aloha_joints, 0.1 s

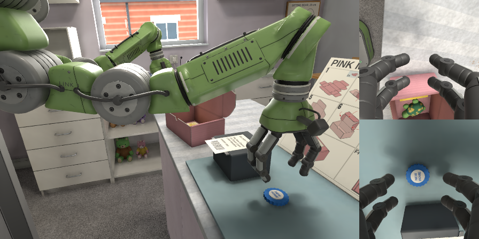R joints 26 5 62 44 58 -146 -132, 514 -407 943, 0 1 -100, -96 27 0, 65, tips 19 -41 147, 18 40 147, -18 40 147, -18 -40 147. L joints 9 -13 74 58 60 -138 -134, 539 238 976, 20 -9 -98, 98 0 20, 26, tips 19 21 147, 18 -21 147, -18 -21 147, -18 21 147. Torso joints 732. Base. Camera 167 -678 1208, 39 85 -35, 90 -44 -5
[0.158, -0.226, 1.297, 1.004, 1.051, -2.415, -2.335, 0.20, 0.019, 0.021, 0.147, 0.018, -0.021, 0.147, -0.018, -0.021, 0.147, -0.018, 0.021, 0.147, 0.452, 0.084, 1.085, 0.775, 1.020, -2.540, -2.299, 0.51, 0.019, -0.041, 0.147, 0.018, 0.040, 0.147, -0.018, 0.040, 0.147, -0.018, -0.040, 0.147, 0.732, 0.000, 0.000, 0.000]

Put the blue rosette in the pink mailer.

[0.158, -0.226, 1.297, 1.004, 1.051, -2.415, -2.334, 0.20, 0.019, 0.021, 0.147, 0.018, -0.021, 0.147, -0.018, -0.021, 0.147, -0.018, 0.021, 0.147, 0.451, 0.078, 1.058, 0.807, 0.997, -2.517, -2.342, 0.52, 0.019, -0.040, 0.147, 0.018, 0.041, 0.147, -0.018, 0.041, 0.147, -0.018, -0.040, 0.147, 0.732, 0.000, 0.000, 0.000]
